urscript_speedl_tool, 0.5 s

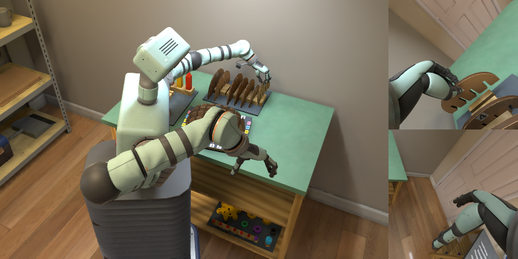R 149 717 632, 0 100 0, 100 0 5, 81, tips 13 -10 103, 18 89 104, 3 90 105. L 349 1057 1537, 19 98 -9, -87 21 44, 1, tips 13 -34 104, 19 -46 104, 2 -48 105. Base. Camera 1190, 0 67 74, 100 0 0

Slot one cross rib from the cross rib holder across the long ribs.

speedl(in_tool([0.001, 0.000, 0.000, 0.00, 0.00, 0.00]), a=5) # right
rq_move(0) # right
set_thumb([0.000, 0.000, 0.000]) # right
set_index([0.000, 0.000, 0.000]) # right
set_middle([0.000, 0.000, 0.000]) # right
speedl(in_tool([0.000, -0.037, -0.165, 0.00, 0.00, 0.00]), a=5) # left
rq_move(255) # left
set_thumb([0.000, 0.000, 0.000]) # left
set_index([0.000, 0.000, 0.000]) # left
set_middle([0.000, 0.000, 0.000]) # left
set_base([0.000, 0.000, 0.000])
